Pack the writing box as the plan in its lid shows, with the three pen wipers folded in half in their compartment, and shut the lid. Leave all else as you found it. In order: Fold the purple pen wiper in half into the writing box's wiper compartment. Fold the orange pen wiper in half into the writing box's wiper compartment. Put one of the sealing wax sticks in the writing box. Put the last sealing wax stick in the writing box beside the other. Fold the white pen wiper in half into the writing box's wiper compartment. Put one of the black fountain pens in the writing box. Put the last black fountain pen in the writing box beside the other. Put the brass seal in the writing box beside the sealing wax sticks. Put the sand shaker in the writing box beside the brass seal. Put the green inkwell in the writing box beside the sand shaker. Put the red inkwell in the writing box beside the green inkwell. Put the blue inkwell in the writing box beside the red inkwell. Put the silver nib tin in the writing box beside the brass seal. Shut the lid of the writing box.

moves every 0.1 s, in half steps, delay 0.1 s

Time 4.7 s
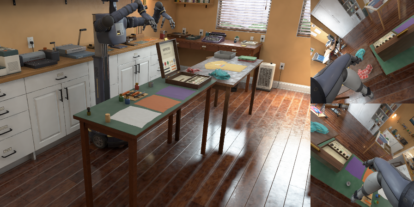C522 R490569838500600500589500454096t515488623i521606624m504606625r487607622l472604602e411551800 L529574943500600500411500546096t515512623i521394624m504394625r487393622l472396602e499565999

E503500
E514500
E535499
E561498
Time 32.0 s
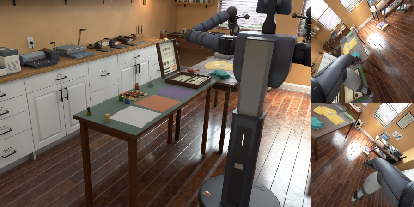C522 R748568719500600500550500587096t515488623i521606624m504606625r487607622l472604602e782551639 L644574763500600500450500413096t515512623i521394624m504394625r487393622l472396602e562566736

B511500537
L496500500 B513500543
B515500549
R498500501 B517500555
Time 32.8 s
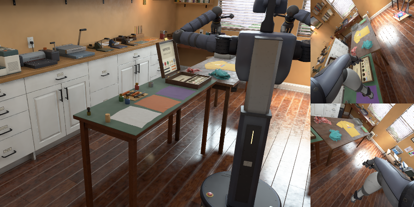C522 R721569757500600500523500597096t515488623i521606624m504606625r487607622l472604602e777551689 L609574769500600500477500403096t515512623i521394624m504394625r487393622l472396602e538566719

B524502581
R498500500 B525502585
B526502587
L498500498 B527502589
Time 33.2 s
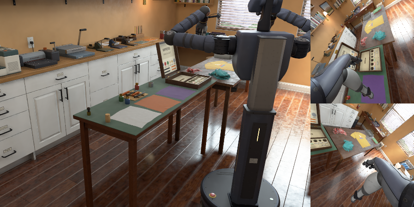C522 R693568779500600500500500600096t515488623i521606624m504606625r487607622l472604602e763551726 L581574766500600500500500400096t515512623i521394624m504394625r487393622l472396602e524566701

B528503592
B528503593
B528503593
B528503592
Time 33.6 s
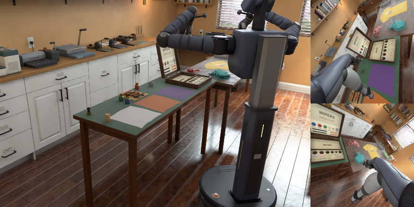C522 R656569796500600500474500597096t515488623i521606624m504606625r487607622l472604602e737551763 L552574754500600500526500403096t515512623i521394624m504394625r487393622l472396602e513566677

B528503591
B528503589
B528503587
B527503585
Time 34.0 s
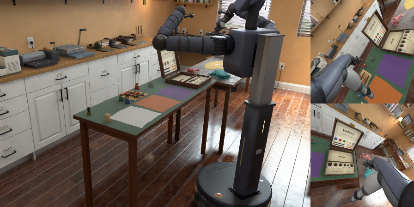C522 R616568804500600500450500587096t515488623i521606624m504606625r487607622l472604602e703551793 L526574736500600500550500413096t515512623i521394624m504394625r487393622l472396602e508566651

B526503582
B525503578
B524502573
B522502569
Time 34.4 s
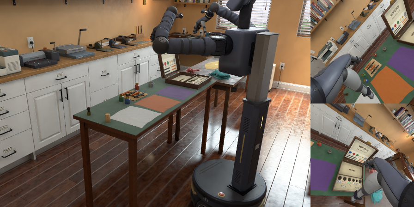C522 R580568801500600500431500573096t515488623i521606624m504606625r487607622l472604602e666551811 L508574714500600500569500427096t515512623i521394624m504394625r487393622l472396602e510566627

L501500501 B521502566
B520502562
B519502555
R501500502 B517502550
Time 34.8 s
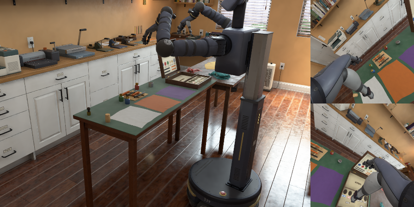C522 R551568793500600500419500559096t515488623i521606624m504606625r487607622l472604602e635551819 L497574694500600500581500441096t515512623i521394624m504394625r487393622l472396602e516566609

L503498500 B514502545
L504498502 B512501539
R504498500 B511501533
B509501528
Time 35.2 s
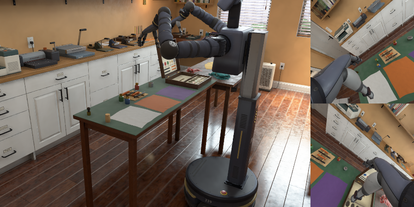C522 R534568785500600500413500549096t515488623i521606624m504606625r487607622l472604602e614551821 L492574681500600500587500452096t515512623i521394624m504394625r487393622l472396602e521566599

B507501522
B505501515
R504498500 L501498502 B502501509
hold
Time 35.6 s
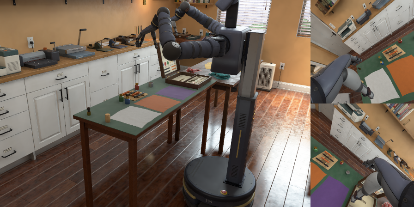C522 R528569782500600500410500544096t515488623i521606624m504606625r487607622l472604602e606551821 L490574675500600500590500456096t515512623i521394624m504394625r487393622l472396602e523566595

hold
R503500501
hold
hold
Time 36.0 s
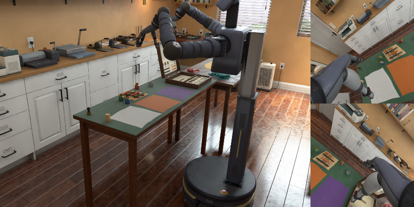C522 R528568782500600500410500544096t515488623i521606624m504606625r487607622l472604602e606551821 L491574675500600500590500456096t515512623i521394624m504394625r487393622l472396602e523566595

hold
hold
B500500500
Ri499500500m500495500r500499500
Ri497500500m500471496r500482501l500495503
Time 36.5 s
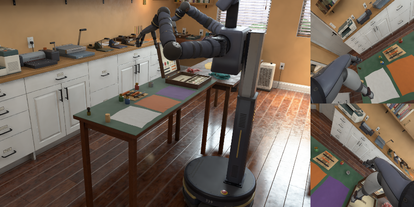C522 R528568782500600500410500544096t515488623i521606624m504606625r487607622l472604602e606551821 L491574675500600500590500456096t515512623i521394624m504394625r487393622l472396602e523566595

Ri495500500m501447477r501452490l503467506
Rm502449460r502439461l507440489
Ri497500500m502471456r502458450l507444459
Rl502473455
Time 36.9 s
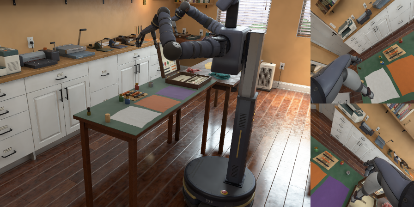C522 R528568781500600500410500544073t515488623i516604624m505548593r489546596l477553600e606551821 L491574675500600500590500456096t515512623i521394624m504394625r487393622l472396602e523566595

Rm500499490r501498482l501496474
Rm500499497l500501491
Rr500500498l501500498
Rr500500498l501500498 Li499500500m500505500r500501500
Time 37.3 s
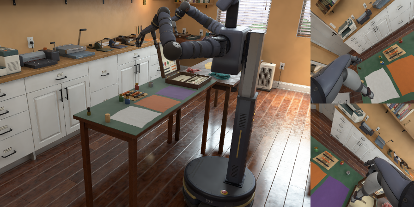C522 R528568782500600500410500544072t515488623i515605624m506544575r490540568l479538562e606551821 L491574675500600500590500456096t515512623i521394624m504394625r487393622l472396602e523566595

Rl500500498 Li497500500m500529496r500518501l500505503
Li496500500m501553477r500547490l503533506
Li496500500m502551460r502562461l507560489
Rl500501499 Li497500500m502529457r503542450l507556459
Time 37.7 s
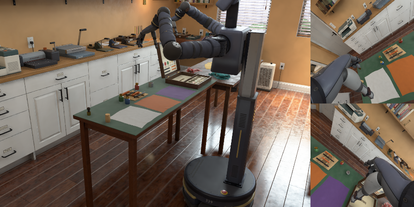C522 R528568782500600500410500544071t515488623i515605624m506543574r490540566l479538560e606551821 L491574675500600500590500456080t515512623i518395624m505439611r487431617l474419609e523566595

Lm501509473r501516459l502527455
Lm500501490r501502482
Lm500501497l500499493
Lr500500498l501500498
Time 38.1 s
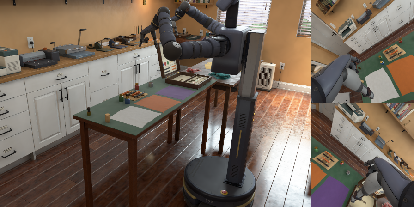C522 R528568782500600500410500544071t515488623i515605624m506543574r490540566l478539559e606551821 L491574675500600500590500456071t515512623i515396624m506456576r490460568l478461563e523566595

R501500497498500501500 Ll501500497
R499502494496500500500 Ll501500498
R500506487488500499500 Ll500500498
R498510479481500498500e504504503
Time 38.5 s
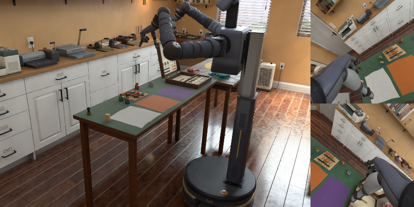C522 R528569780500600496410502544071t515488623i515605624m506543574r490540566l478539559e606552821 L491574675500600500590500456071t515512623i515396624m506457575r490460566l479461560e523566595

R498512470475502499500e506502504
R499512461468502498500e506502504
R500512451459504498500e506506504
R500510446452506497500e509508505
